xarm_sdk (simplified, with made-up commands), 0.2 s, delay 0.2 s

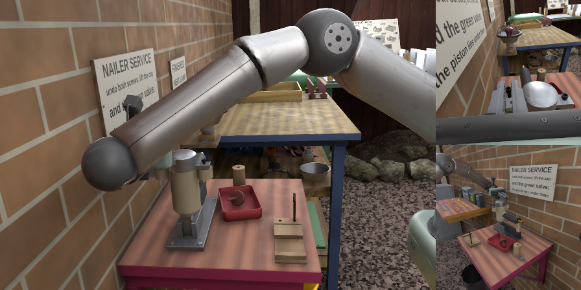R 656 -10 215, 1 -97 -24, -100 -1 0, 9. Camera 429 643 441, 15 -94 -32, -99 -13 -6
arm.set_servo_cartesian([655.7, -9.5, 214.8, -179.4, -76.4, -89.8])
arm.set_gripper_position(68)

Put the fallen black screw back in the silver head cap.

arm.set_servo_cartesian([655.7, -9.5, 206.5, -179.6, -76.3, -89.5])
arm.set_gripper_position(54)
